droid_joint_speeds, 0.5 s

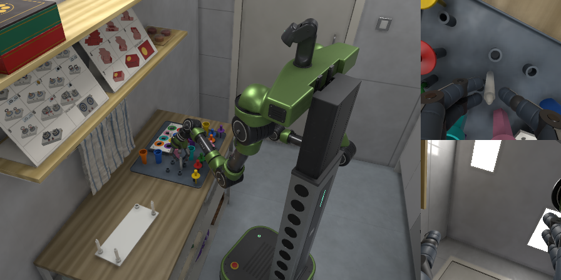R joints -1 -44 132 2 40 -2, 304 -222 1234, 20 -1 98, -98 1 20, 126, tips 0 -75 146, 12 74 147, -12 74 147. L joints -19 14 93 -34 -85 -124, 572 112 853, -1 0 -100, 77 64 -1, 19, tips 0 18 145, 12 -18 146, -12 -18 146. Torso joints 630. Base. Camera -423 1103 2122, 48 -61 -63, -78 -63 1

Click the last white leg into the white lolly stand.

[0.00, 0.00, 0.00, 0.00, 0.00, 0.00, 0.00, 0.000, 0.000, 0.000, 0.000, 0.000, 0.000, 0.000, 0.000, 0.000, 0.00, 0.00, -0.01, 0.00, 0.00, 0.00, 0.92, 0.000, -0.007, 0.000, 0.000, 0.011, 0.000, 0.000, 0.011, 0.000, 0.000, 0.000, 0.000, 0.000]
